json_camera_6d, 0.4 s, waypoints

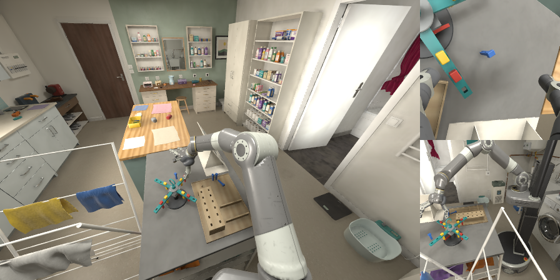R -195 174 940, -45 55 70, -45 -82 36, 140, tips 0 -82 176, 30 125 157, 0 80 178, -30 125 157. Base. Camera 1738, 0 -81 -58
{"arm": {"position": [-0.195, 0.174, 0.940], "rotation": [-0.771, 0.149, -0.619, -0.446, -0.820, 0.359], "gripper": 0.140, "thumb": [0.000, -0.082, 0.176], "index": [0.030, 0.125, 0.157], "middle": [0.000, 0.080, 0.178], "ring": [-0.030, 0.125, 0.157]}, "base": [0.000, 0.000, 0.000]}

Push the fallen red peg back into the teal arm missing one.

{"arm": {"position": [-0.167, 0.183, 0.911], "rotation": [-0.426, 0.332, -0.842, -0.606, -0.796, -0.007], "gripper": 0.140, "thumb": [0.000, -0.083, 0.176], "index": [0.030, 0.125, 0.157], "middle": [0.000, 0.081, 0.178], "ring": [-0.030, 0.125, 0.157]}, "base": [0.000, 0.000, 0.000]}
